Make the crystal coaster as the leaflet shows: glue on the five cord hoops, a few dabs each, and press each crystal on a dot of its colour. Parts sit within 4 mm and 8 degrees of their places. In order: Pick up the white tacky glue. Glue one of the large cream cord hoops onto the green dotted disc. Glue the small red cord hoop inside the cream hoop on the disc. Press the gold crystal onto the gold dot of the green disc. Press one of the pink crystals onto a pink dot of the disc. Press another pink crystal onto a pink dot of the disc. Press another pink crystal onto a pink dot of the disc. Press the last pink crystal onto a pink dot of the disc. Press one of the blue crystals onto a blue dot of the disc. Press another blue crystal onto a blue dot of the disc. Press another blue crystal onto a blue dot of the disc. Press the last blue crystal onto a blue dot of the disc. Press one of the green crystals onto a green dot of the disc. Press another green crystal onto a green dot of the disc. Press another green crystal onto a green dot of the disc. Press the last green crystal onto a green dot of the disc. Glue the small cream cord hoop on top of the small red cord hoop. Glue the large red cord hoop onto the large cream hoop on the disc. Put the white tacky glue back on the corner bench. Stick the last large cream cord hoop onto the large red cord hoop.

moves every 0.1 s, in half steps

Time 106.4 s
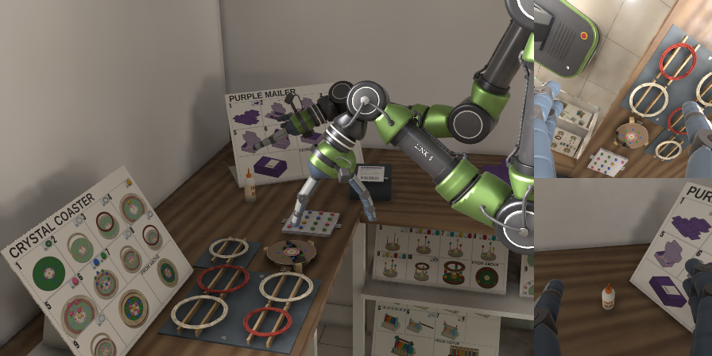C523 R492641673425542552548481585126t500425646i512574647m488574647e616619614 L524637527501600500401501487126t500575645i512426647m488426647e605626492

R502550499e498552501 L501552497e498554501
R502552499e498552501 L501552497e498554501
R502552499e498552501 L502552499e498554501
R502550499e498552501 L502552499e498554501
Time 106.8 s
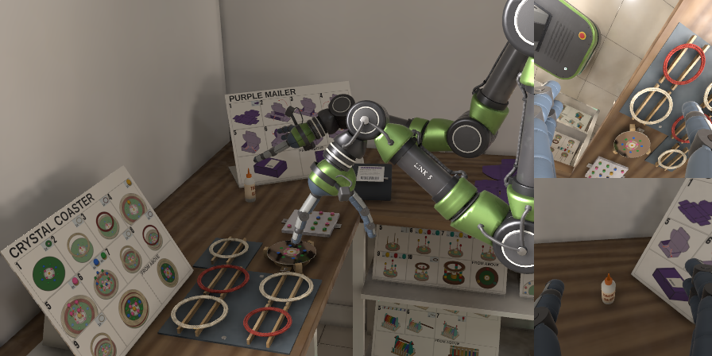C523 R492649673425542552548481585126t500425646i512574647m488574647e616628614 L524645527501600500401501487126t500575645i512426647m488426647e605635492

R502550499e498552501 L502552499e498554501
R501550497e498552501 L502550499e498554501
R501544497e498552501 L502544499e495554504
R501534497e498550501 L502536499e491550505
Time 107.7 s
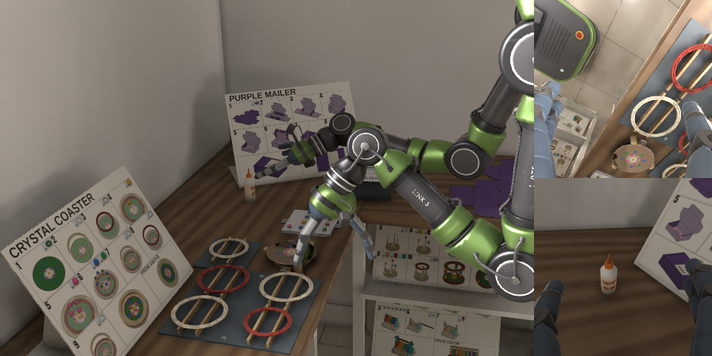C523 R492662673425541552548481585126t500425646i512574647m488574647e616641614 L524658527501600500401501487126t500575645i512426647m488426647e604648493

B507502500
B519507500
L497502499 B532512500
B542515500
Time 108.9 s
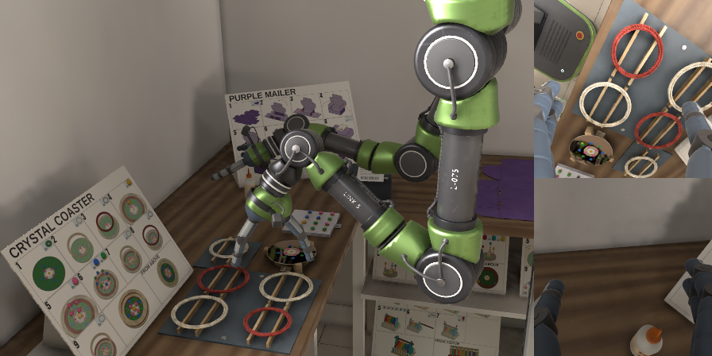C523 R462662675425541552549481585126t500425646i512574647m488574647e586641615 L494658528501600500401501487126t500575645i512426647m488426647e574648494

hold
R494504500
hold
hold
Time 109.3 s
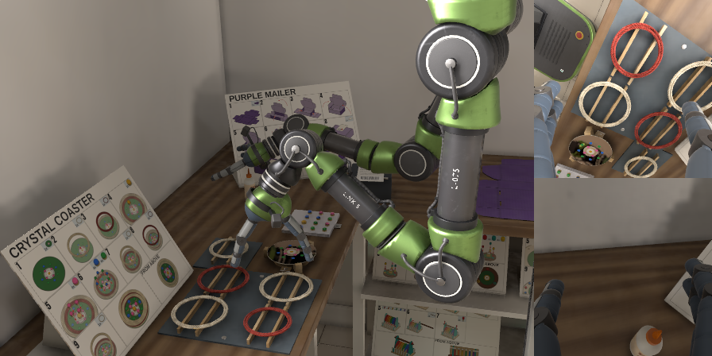C523 R461662675425542552549481585126t500425646i512574647m488574647e585641615 L492658529501600500401501487126t500575645i512426647m488426647e573648494

hold
hold
hold
hold
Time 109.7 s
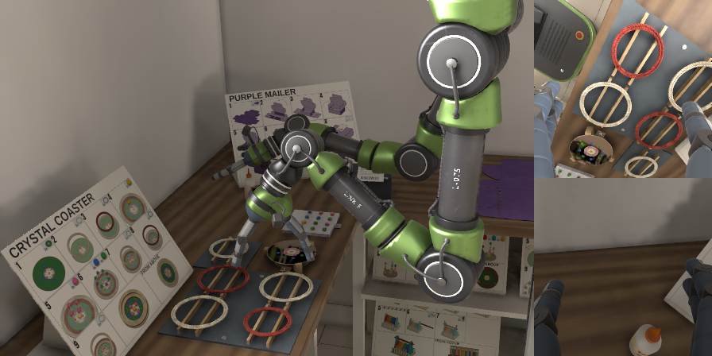C523 R462662675425542552549481585126t500425646i512574647m488574647e585641615 L493658529501600500401501487126t500575645i512426647m488426647e573648494

hold
R504474501498504507500t500501500i500499500m500499500 L511526528
R509452501499508515500t500510500i500490500m500490500 L521550559500498500500
R515438493498512526500t500512500i500488500m500488500 L527570579
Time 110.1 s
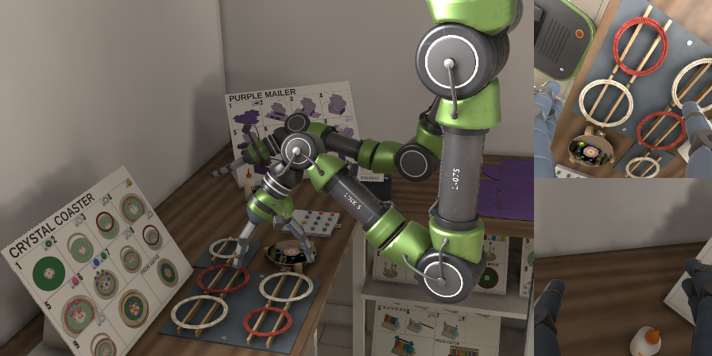C523 R462659675425540553551483585126t500428646i512571647m488571647e586641615 L494661533501600500401501487126t500575645i512426647m488426647e574648494

R519442479500512532500t500511500i500489500m500489500 L527572584500498500500
R525460461500512534500t500510499i500490499m500490499 L524566574500498500500
R532482448501512531500t500511500i500489500m500489500 L520556563
R539508444502512527500t500511500i500489500m500489500 L515536539
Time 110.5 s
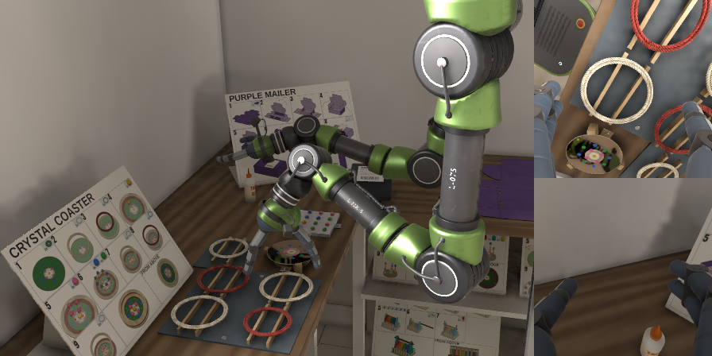C523 R466651670423526558559494581096t500443646i512556647m488556647e593644609 L498673546501600499401501486126t500575645i512426647m488426647e574648494

R544524446505510522500t500512500i500488500m500488500
R545538456505510515500t500511500i500489500m500489500
R545548465503512510500t500511500i500489500m500489500
R543554476500514506500t500504500i500497500m500497500
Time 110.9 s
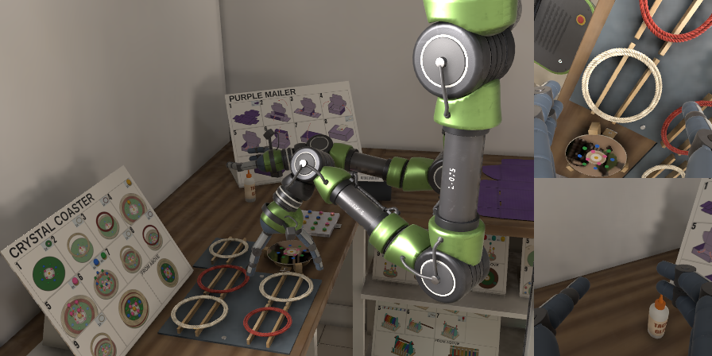C523 R473657663425518563564498577070t500456646i512543647m488543647e603647602 L499675548501600500401501486126t500575645i512426647m488426647e574648494

R541560483499514503500t500514498i500489499m500489499
R536560493497514499500t500502500i500498500m500498500
R532560500497514497500t500512498i500490499m500490499
R525556507497514497500t500497500i500502500m500502500
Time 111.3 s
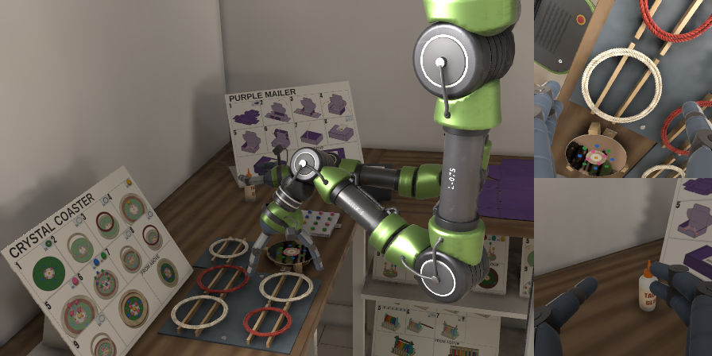C523 R479667661430518569570499571055t500464645i512536646m488536646e609648599 L499675548501600500401501486126t500575645i512426647m488426647e574648494

R521552512497514497500t500497500i500502500m500502500
R517548515494512495500t500494501
R514542519494512495500
R510536520494510495500
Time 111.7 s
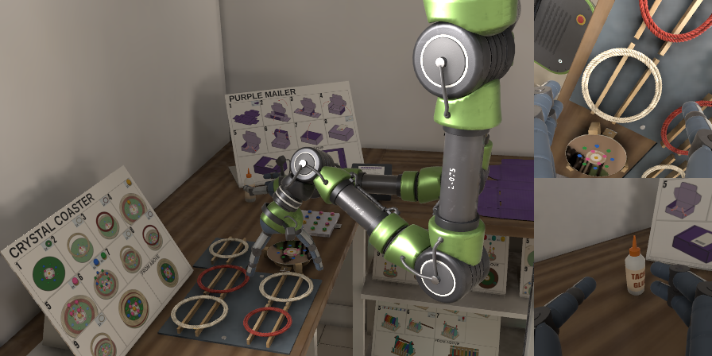C523 R482675663435521573575500566059t500462645i512538646m488538646e609648599 L499675548501600500401501486126t500575645i512426647m488426647e574648494

R508534518494510495500
R505528517495508497500
R503524516495506497500
R503514510497504499500
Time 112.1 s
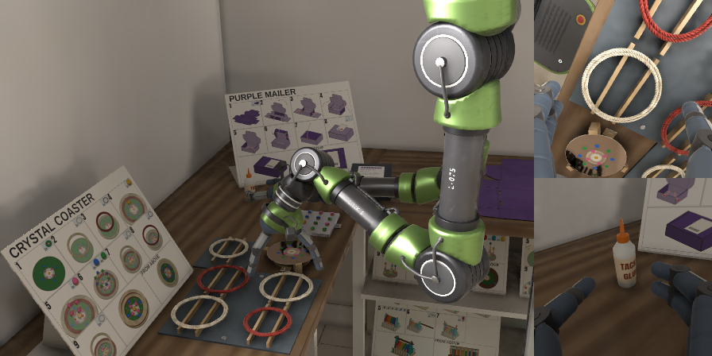C523 R483680666440525576578500562060t500461646i512538646m488538646e607647600 L499675548501600500401501486126t500575645i512426647m488426647e574648494

hold
hold
hold
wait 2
R500500500 L500500500
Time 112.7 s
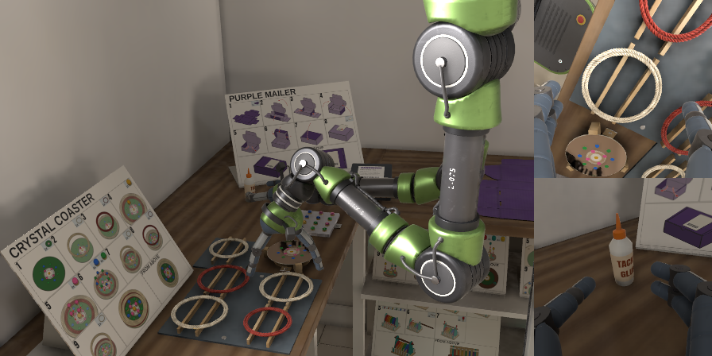C523 R483682667441526576579500561060t500461646i512538646m488538646e606647600 L499675548501600500401501486126t500575645i512426647m488426647e574648494

hold
hold
R500498500 L500498500
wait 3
R483508524t500505500i500495500m500495500
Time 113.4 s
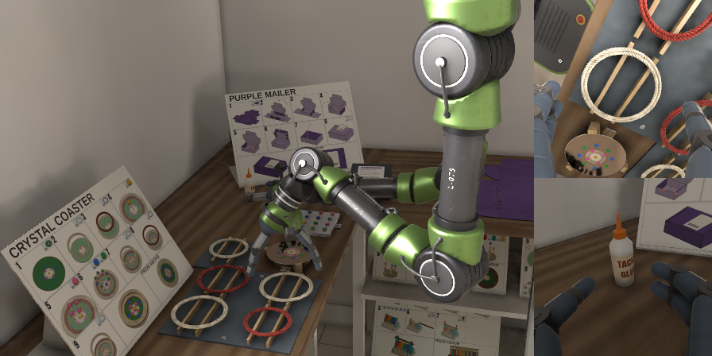C523 R483682668441526576579500561060t500461646i512538646m488538646e606647601 L498675548501600500401501486126t500575645i512426647m488426647e573648494

R466514546
R457516558t500505500i500495500m500495500
R463512549t500505500i500495500m500495500
R478508530t500505500i500495500m500495500
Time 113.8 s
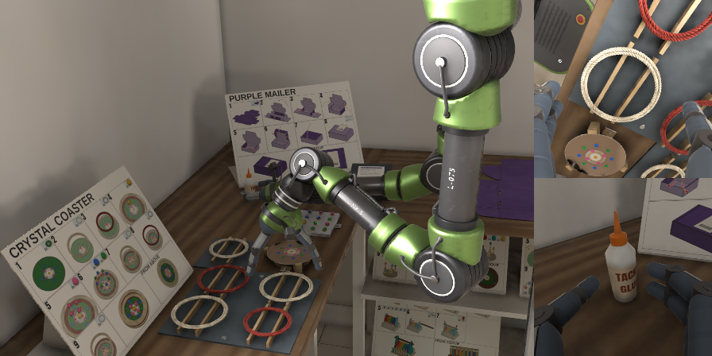C523 R477685675441526576579500561049t500466646i512533647m488533647e597646606 L498675548501600500401501486126t500575645i512426647m488426647e573648494

Rt500505500i500495500m500495500
Rt500505500i500495500m500495500
Rt500505500i500495500m500495500
Rt500505500i500495500m500495500
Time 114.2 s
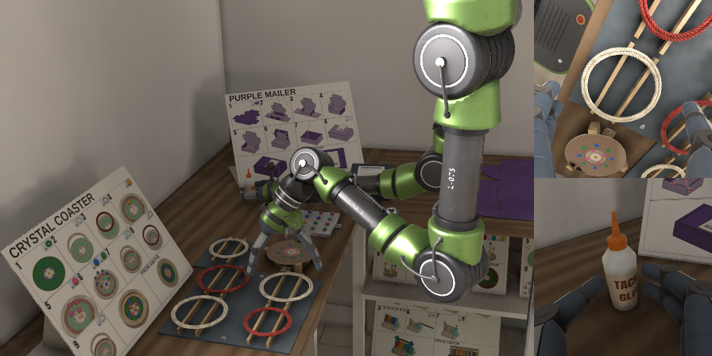C523 R476685677441526576579500561037t500472646i512527647m488527647e596645607 L498675548501600500401501486126t500575645i512426647m488426647e573648494

Rt500505500i500495500m500495500
Rt500505500i500495500m500495500
Rt500505500i500495500m500495500
Rt500501500i500495500m500498500
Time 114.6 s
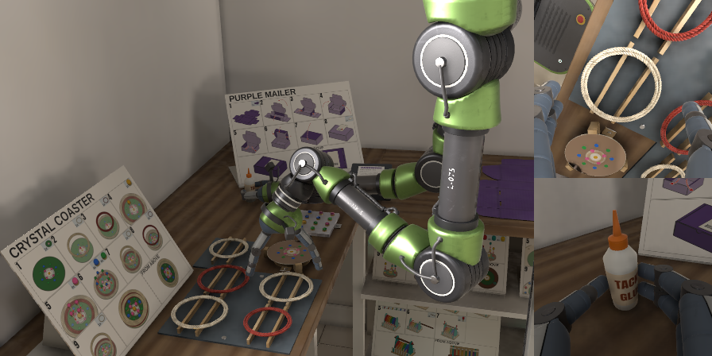C523 R475685677441526576579500561028t500477646i512522647m488522647e596645607 L498675548501600500401501486126t500575645i512426647m488426647e573648494

R501490497t500503499i500498499m500498499
R500458494504496499500t500507497i500496498m500496498
R500420487509492495500t500510496i500495498m500494498
R503400476522484489500t500509497i500494498
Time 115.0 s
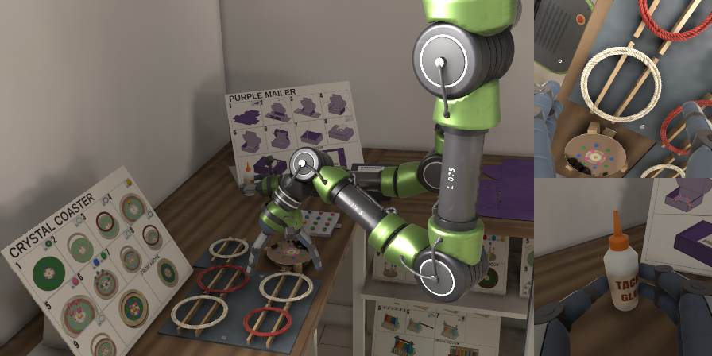C523 R475680677439525576578498563027t500478645i512522646m488522646e597646606 L498675548501600500401501486126t500575645i512426647m488426647e573648494

R508408458538472482500i500493498m500493498
R511428442555462474500
R516448430564456471500
R521460422568454470500
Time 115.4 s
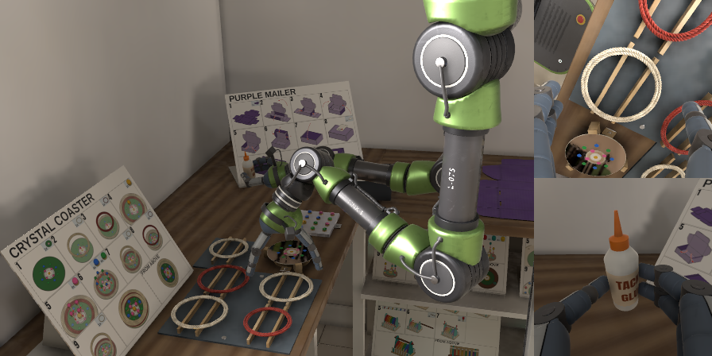C523 R477665666426512566560466573026t500479645i512522646m488522646e604647602 L498675548501600500401501486126t500575645i512426647m488426647e573648494

R527468418570456469500
R530476415572458469500
R532482416574462468500
R534486416574464470500
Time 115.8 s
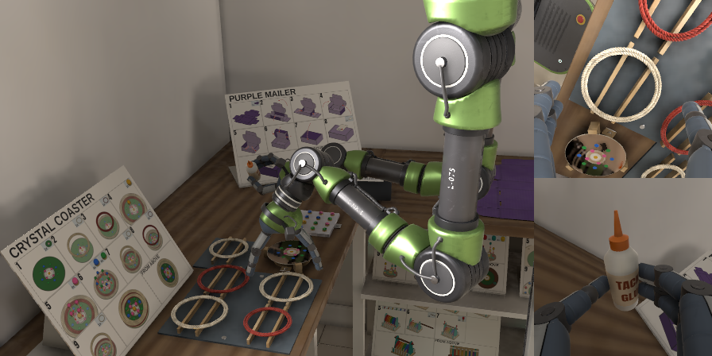C523 R480662654415503552537433564026t500479645i512522646m488522646e612648598 L498675548501600500401501486126t500575645i512426647m488426647e573648494

R534488416575464472500
R533490418576464474500
R533492418576466476500
R532494421577466478500
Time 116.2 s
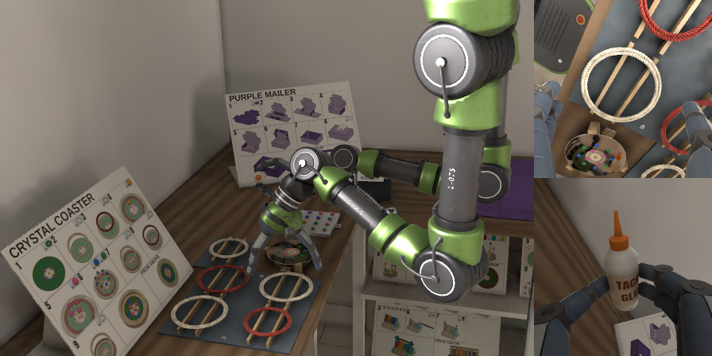C523 R486660640406498534513407533026t500479645i512522646m488522646e620648594 L498675548501600500401501486126t500575645i512426647m488426647e573648494

R529496419577464480500
R527496420578462482500
R525500421576462482500
R523502421577462484500
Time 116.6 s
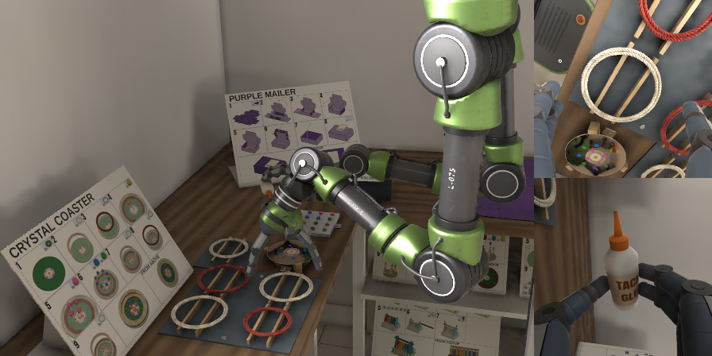C523 R491660624400500509498401484026t500479645i512522646m488522646e628647593 L498675548501600500401501486126t500575645i512426647m488426647e573648494

R523506421575460485500
R524508423575458487500
R523512426575458487500
R523516428575458487500
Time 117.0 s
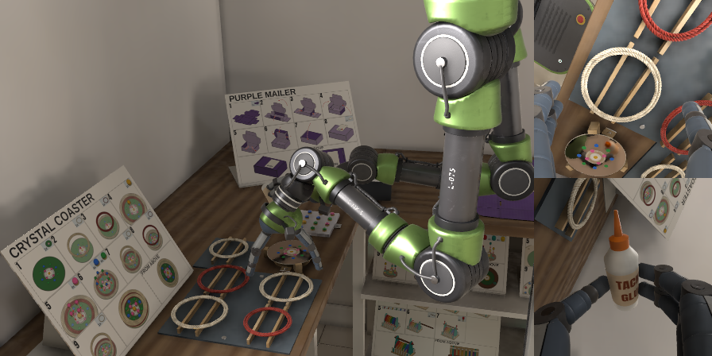C523 R494662611401509487500418443026t500479645i512522646m488522646e634646593 L498675548501600500401501486126t500575645i512426647m488426647e573648494

R524520430575458487500
R525524433575456487500
R526526437575456487500
R526526443574456487500
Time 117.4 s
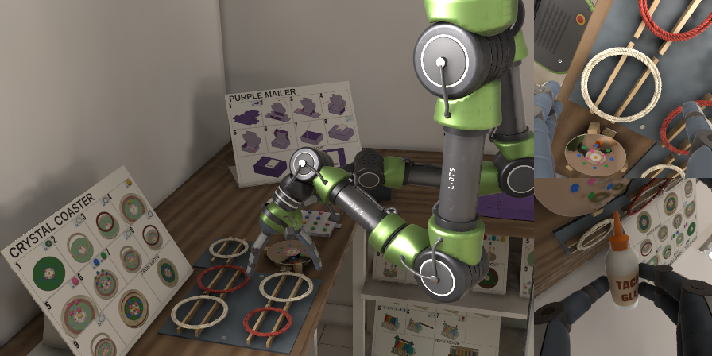C523 R498666599408527471513450415026t500479645i512522646m488522646e637645595 L498675548501600500401501486126t500575645i512426647m488426647e573648494

R526526450569460487500
R521522460557466488500
R514514477
R507506489516490497500
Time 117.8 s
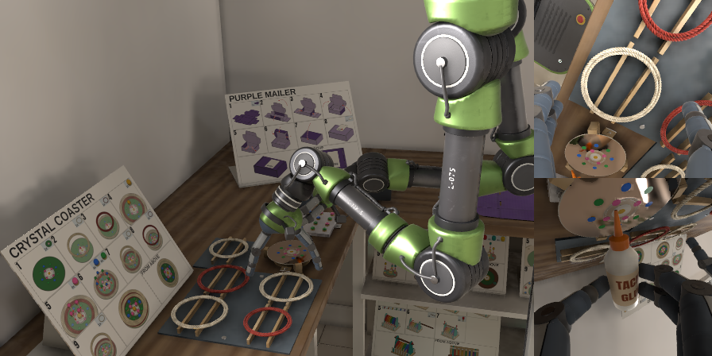C523 R501670593416542465526475407026t500479645i512522646m488522646e639645597 L498675548501600500401501486126t500575645i512426647m488426647e573648494

hold
hold
hold
R500508500
R498516501
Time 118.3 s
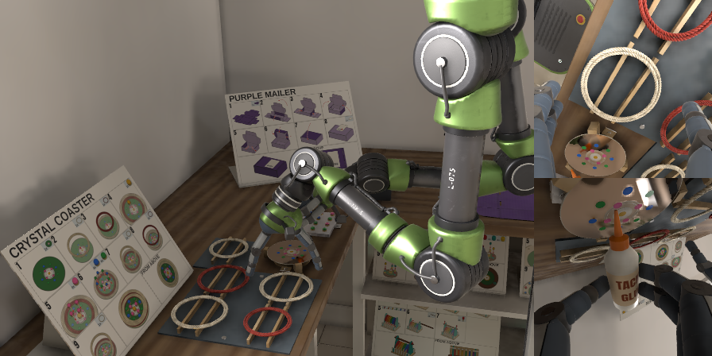C523 R502671593416542465527476407026t500479645i512522646m488522646e639645597 L498675548501600500401501486126t500575645i512426647m488426647e573648494

R498522501
R500518500
R502512499
R502506499
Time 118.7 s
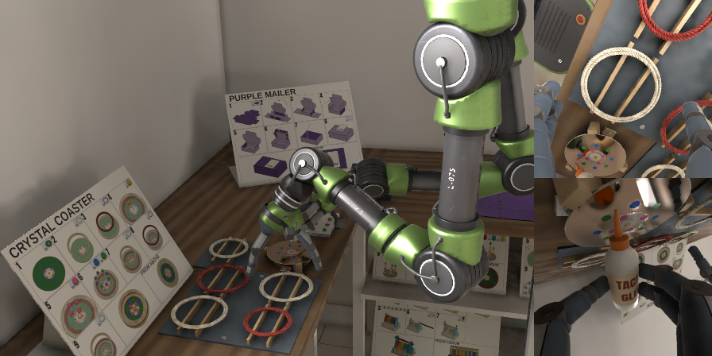C523 R501674593416542465527476407026t500479645i512522646m488522646e639645597 L498675548501600500401501486126t500575645i512426647m488426647e573648494

hold
R501498497
R504490492
R507484483
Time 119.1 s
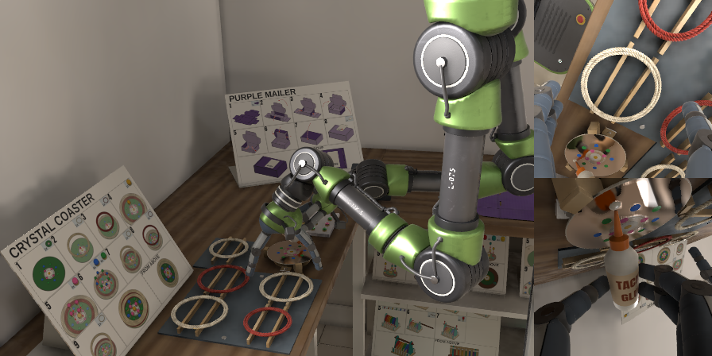C523 R501674593416542465527476407026t500479645i512522646m488522646e639645597 L498675548501600500401501486126t500575645i512426647m488426647e573648494

R517484455
R525492433
R522502443t500507499i500492498m500492498
R512510471
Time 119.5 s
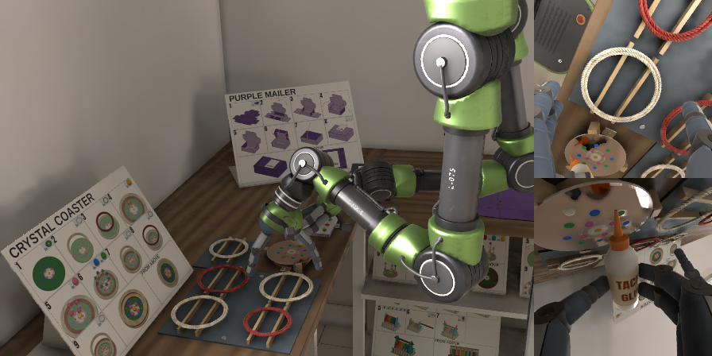C523 R504673585416542465527476407026t500479645i512522646m488522646e641644600 L498675548501600500401501486126t500575645i512426647m488426647e573648494

R504512492
R502508499
R502504499
R502500499
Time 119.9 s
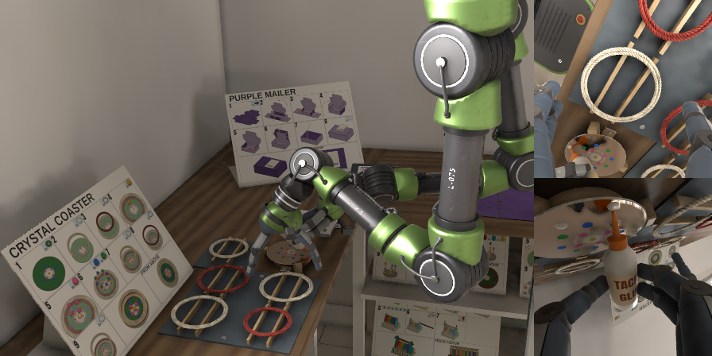C523 R504674584416542465527476407026t500478646i512521646m488521646e641644601 L498675548501600500401501486126t500575645i512426647m488426647e573648494

R497492497
R488484489
R464482472
R444490457
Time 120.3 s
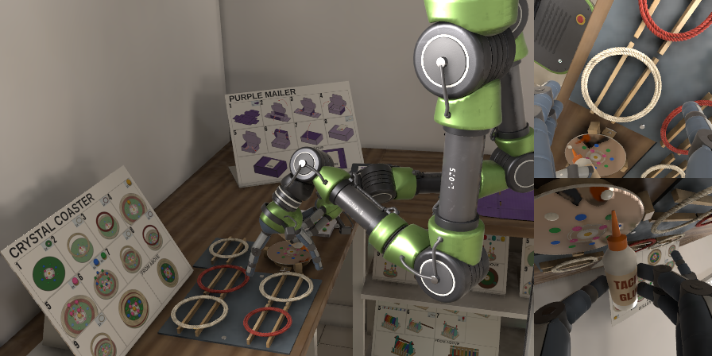C523 R502673582416542465527476407026t500478646i512521646m488521646e639645601 L498675548501600500401501486126t500575645i512426647m488426647e573648494

R451502465
R475512481
R496512495
hold
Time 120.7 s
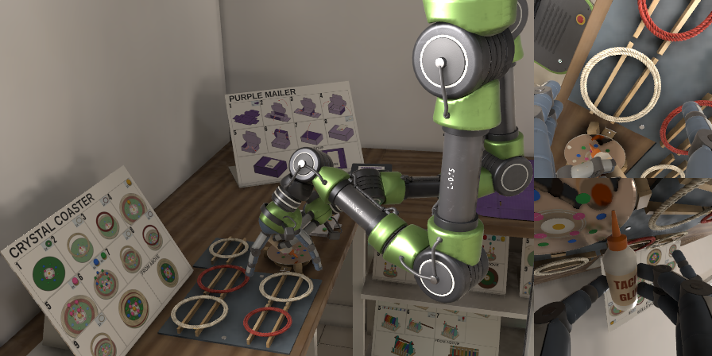C523 R496674578416542465527476407026t500478646i512521646m488521646e632646600 L498675548501600500401501486126t500575645i512426647m488426647e573648494

R504502501
hold
R496492499
R486484494
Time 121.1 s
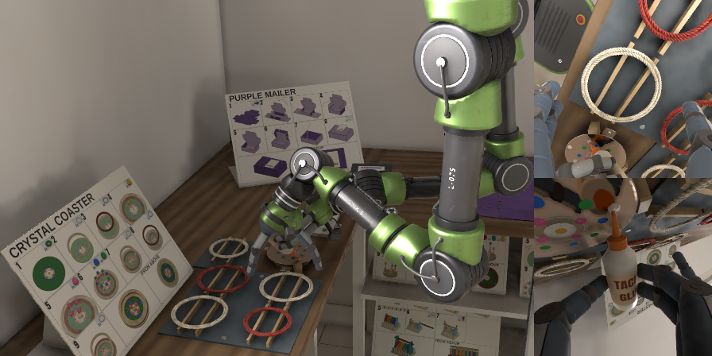C523 R496674578416542465527476407026t500478646i512521646m488521646e632646600 L498675548501600500401501486126t500575645i512426647m488426647e573648494

R459482484
R435490474
R445502478
R471512488
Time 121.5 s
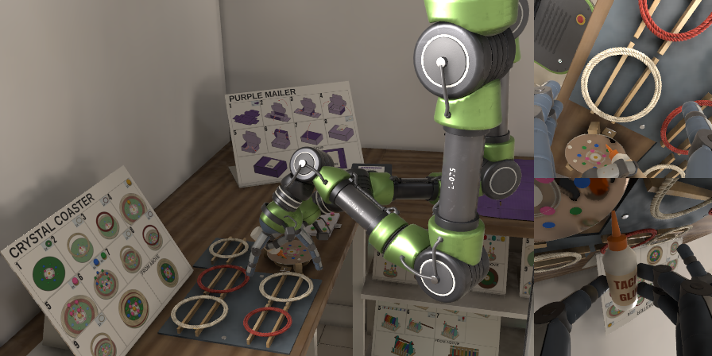C523 R488673575416542465527476407026t500478646i512521646m488521646e623648598 L498675548501600500401501486126t500575645i512426647m488426647e573648494

R497512497t500509497i500494498m500494498
R504506501
hold
hold
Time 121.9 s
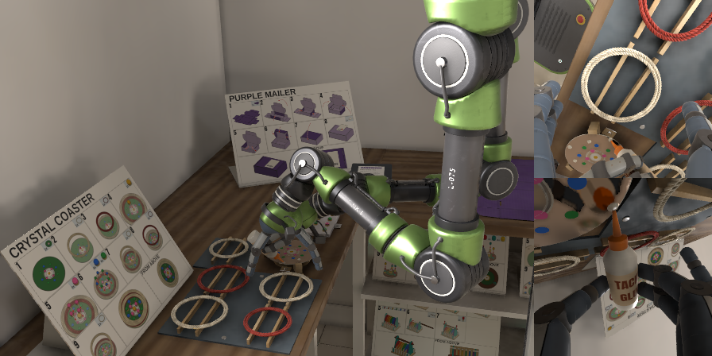C523 R487674575416542465527476407026t500478646i512521646m488522646e622648598 L498675548501600500401501486126t500575645i512426647m488426647e573648494

R497492505
R492484513
R474484538
R461490556
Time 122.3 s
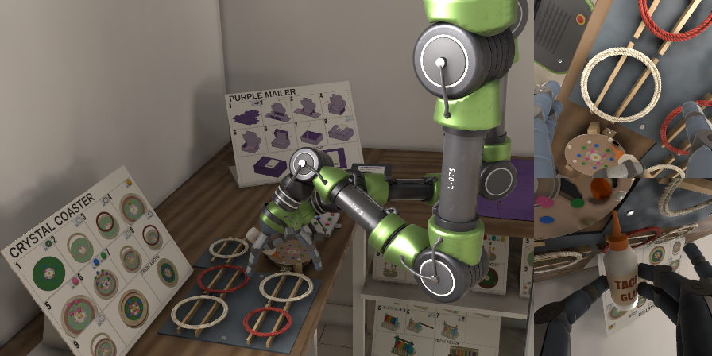C523 R486673576416542465527476407026t500478645i512521646m488522646e621648598 L498675548501600500401501486126t500575645i512426647m488426647e573648494

R467502548
R483512526
R497512505
hold
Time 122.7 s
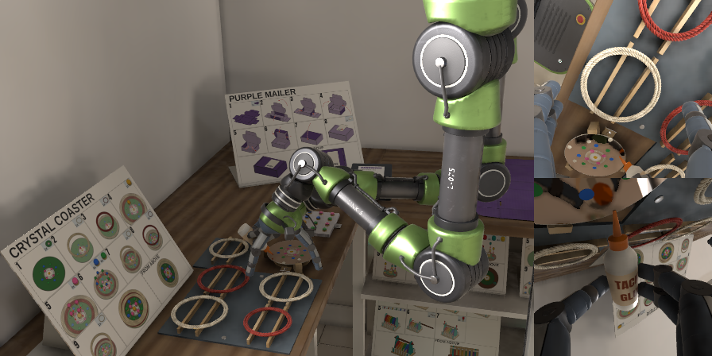C523 R481674583416542465527476407026t500478645i512521646m488522646e618648597 L498675548501600500401501486126t500575645i512426647m488426647e573648494

hold
R502498499
R499490504
R497484516
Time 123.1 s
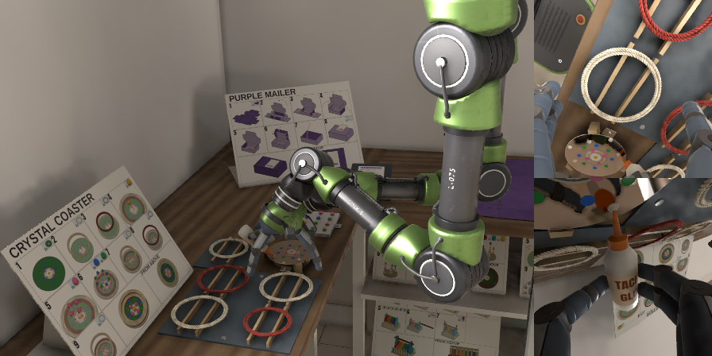C523 R481674583416542465527476407026t500478645i512521646m488522646e618648597 L498675548501600500401501486126t500575645i512426647m488426647e573648494

R487484544
R479492567
R482502556
R493512530
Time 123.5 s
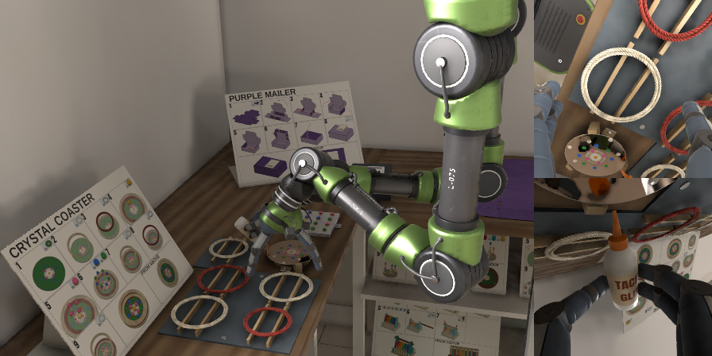C523 R478673591416542465527476407026t500478645i512521646m488522646e616648596 L498675548501600500401501486126t500575645i512426647m488426647e573648494

R499510504
R501508497
hold
R502500499
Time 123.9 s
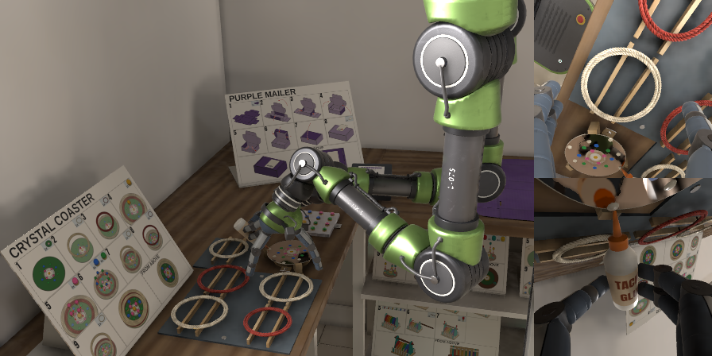C523 R478674592416542465527476407026t500478645i512521646m488522646e616648596 L498675548501600500401501486126t500575645i512426647m488426647e573648494

hold
hold
R507490502 L504518505501498502500
R515482508 L505536509
R540484527 L507548508
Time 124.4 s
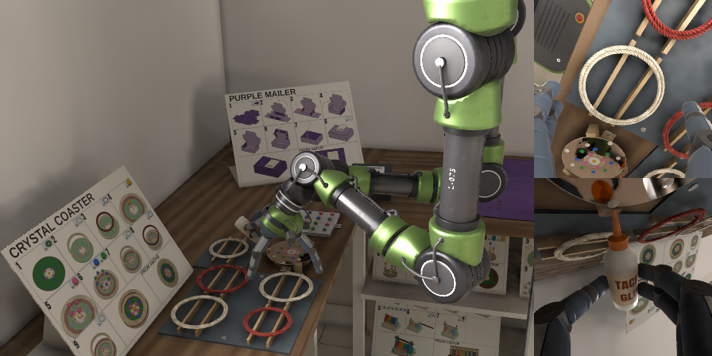C523 R479673593416542465527476407026t500478645i512521646m488522646e617648596 L499679549501600500401501485126t500575645i512426647m488426647e574648494

R559492542 L506542505
R551504536 L505528503
R526510517
R507512502
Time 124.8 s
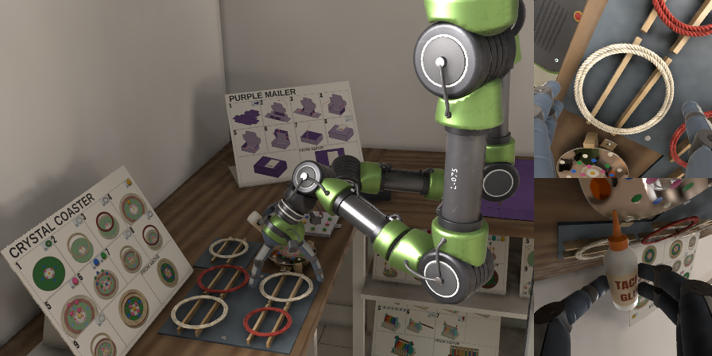C523 R486674598416542465527476407026t500478645i512521646m488522646e624647596 L499683550501600500401501485126t500575645i512426647m488426647e575648492

R499510498
hold
R502498499
R509490501
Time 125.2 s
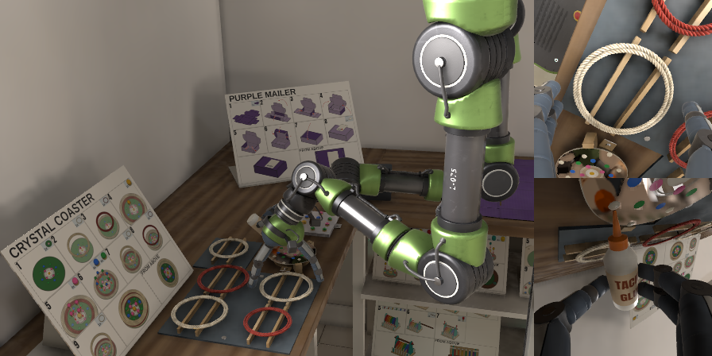C523 R486675598416542465527476407026t500478645i512521646m488522646e624648596 L499683550501600500401501485126t500575645i512426647m488426647e575648492

R518482505
R545484515
R568490523
R559504519
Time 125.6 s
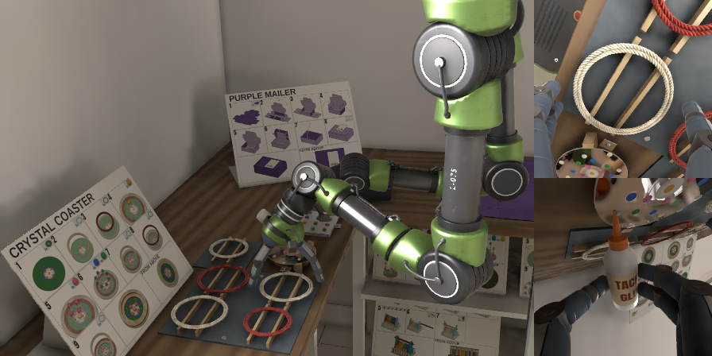C523 R493673601416542465527476407026t500478645i512521646m488522646e629647595 L499683550501600500401501485126t500575645i512426647m488426647e575648492

R532510509
R507512502
R499510498
L499500498
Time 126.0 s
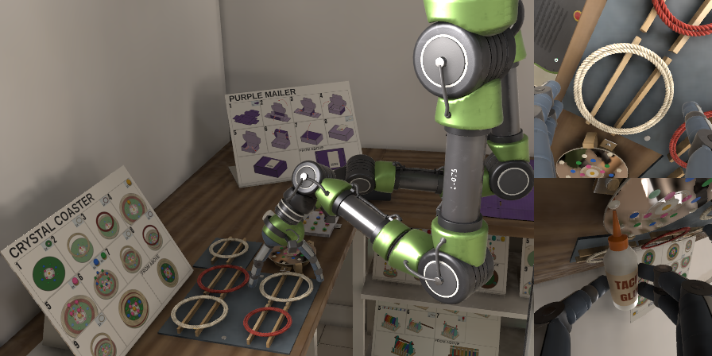C523 R495674601416542465527476407026t500478645i512521646m488522646e633646594 L499683550501600500401501485126t500575645i512426647m488426647e575648493

R501498497
R502486499
R504474505496502501500
R507460542483516499500
